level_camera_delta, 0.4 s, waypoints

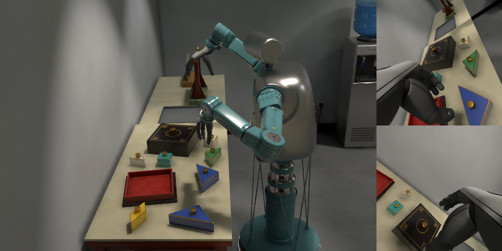R 24 581 1903, 0 100 0, -99 0 17, 96, tips 15 -12 123, 21 106 124, 4 106 125. L 29 790 1601, 0 100 0, 42 0 -91, 40, tips 15 -19 125, 21 -74 126, 4 -74 125. Base. Camera 1032, -2 41 91, 100 6 0

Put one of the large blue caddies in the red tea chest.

R500500500 L496593532500528500486t500486497i500510498m500505499
